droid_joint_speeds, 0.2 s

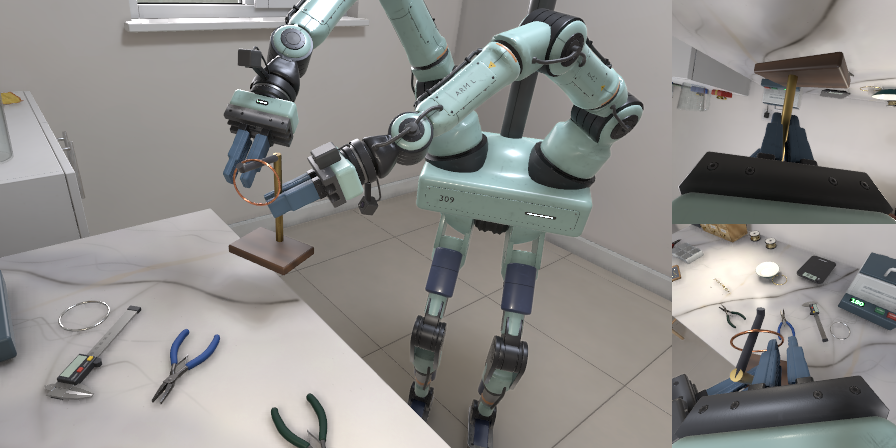R joints 8 16 -12 93 42 13 106, 527 -374 209, 77 0 -63, 10 -99 12, 14. L joints -48 63 -16 67 -59 -14 45, 498 -331 159, 54 -74 -40, 81 59 0, 11. Torso joints 271. Camera 1069 -53 468, -84 -27 -47, -33 94 4

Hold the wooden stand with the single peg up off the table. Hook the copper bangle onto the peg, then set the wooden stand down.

[-0.02, -0.13, -0.03, 0.11, -0.03, 0.01, 0.01, 0.85, 0.00, 0.00, -0.01, 0.01, 0.01, 0.00, -0.01, 1.00, 0.000]
